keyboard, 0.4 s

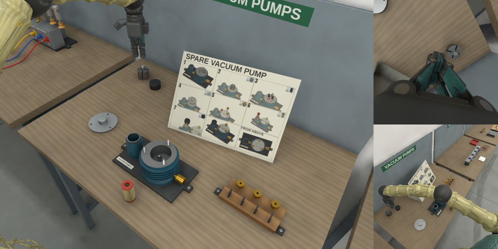R -194 599 1042, 0 100 -1, 8 1 100, 0. Base. Camera 1653, 1 70 71, 100 -2 0

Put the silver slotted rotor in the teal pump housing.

> a1 r7 w16 z40
